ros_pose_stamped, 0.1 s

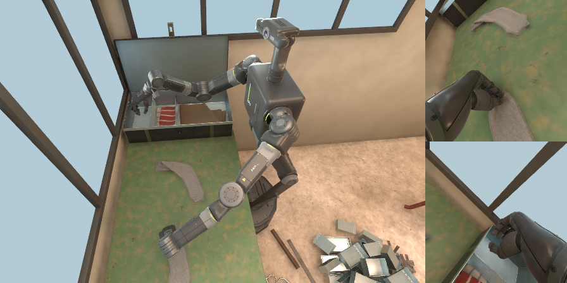R 630 -210 1064, 7 1 -100, 99 14 7, 17, tips 15 31 124, 21 63 125, 4 63 125, -13 63 122, -27 65 110. L 513 432 816, -3 15 -99, -21 97 15, 0, tips 15 -38 126, 22 -52 126, 4 -51 126, -13 -47 122, -28 -49 109. Base. Camera 392 777 1933, -10 -63 -77, -99 16 0
right_pose: {position: {x: 0.6302, y: -0.2099, z: 1.0640}, orientation: {x: 0.655, y: 0.755, z: 0.026, w: 0.024}}
right_gripper: {position: 0.0174}
right_thumb: {thumb_x: 0.0154, thumb_y: 0.0308, thumb_z: 0.1240}
right_index: {index_x: 0.0208, index_y: 0.0632, index_z: 0.1250}
right_middle: {middle_x: 0.0039, middle_y: 0.0631, middle_z: 0.1252}
right_ring: {ring_x: -0.0127, ring_y: 0.0633, ring_z: 0.1217}
right_little: {little_x: -0.0272, little_y: 0.0654, little_z: 0.1096}
left_pose: {position: {x: 0.5133, y: 0.4320, z: 0.8159}, orientation: {x: 0.107, y: -0.991, z: -0.075, w: 0.009}}
left_gripper: {position: 0.0000}
left_thumb: {thumb_x: 0.0153, thumb_y: -0.0378, thumb_z: 0.1260}
left_index: {index_x: 0.0217, index_y: -0.0525, index_z: 0.1263}
left_middle: {middle_x: 0.0036, middle_y: -0.0505, middle_z: 0.1261}
left_ring: {ring_x: -0.0128, ring_y: -0.0467, ring_z: 0.1218}
left_little: {little_x: -0.0276, little_y: -0.0488, little_z: 0.1090}
base: {forward: 0.0000, left: 0.0000, turn_left: 0.000}

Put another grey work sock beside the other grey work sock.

right_pose: {position: {x: 0.6303, y: -0.2096, z: 1.0639}, orientation: {x: 0.655, y: 0.755, z: 0.026, w: 0.024}}
right_gripper: {position: 0.0173}
right_thumb: {thumb_x: 0.0154, thumb_y: 0.0309, thumb_z: 0.1240}
right_index: {index_x: 0.0208, index_y: 0.0631, index_z: 0.1250}
right_middle: {middle_x: 0.0038, middle_y: 0.0637, middle_z: 0.1252}
right_ring: {ring_x: -0.0127, ring_y: 0.0634, ring_z: 0.1217}
right_little: {little_x: -0.0272, little_y: 0.0656, little_z: 0.1096}
left_pose: {position: {x: 0.5106, y: 0.4342, z: 0.8117}, orientation: {x: 0.107, y: -0.991, z: -0.079, w: 0.011}}
left_gripper: {position: 0.0001}
left_thumb: {thumb_x: 0.0173, thumb_y: -0.0658, thumb_z: 0.1140}
left_index: {index_x: 0.0197, index_y: -0.0385, index_z: 0.1203}
left_middle: {middle_x: 0.0047, middle_y: -0.0425, middle_z: 0.1221}
left_ring: {ring_x: -0.0128, ring_y: -0.0466, ring_z: 0.1218}
left_little: {little_x: -0.0279, little_y: -0.0486, little_z: 0.1089}
